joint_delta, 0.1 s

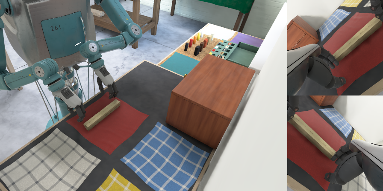R joints 11 21 -23 125 8 -84 24, 431 -175 45, 0 0 -100, 99 13 0, 37, tips 15 21 124, 21 73 126, 4 73 125. L joints 54 14 -84 110 12 -101 92, 408 8 37, -1 0 -100, -99 -13 1, 37, tips 15 -21 125, 21 -72 126, 4 -73 126. Torso joints 315. Base. Camera 1003 -429 687, -48 57 -67, 73 68 6

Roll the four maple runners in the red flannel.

R485500495485489529502501t500500500i500500500m500500500 L492502494492490513502500t500501500i500500500m500500500
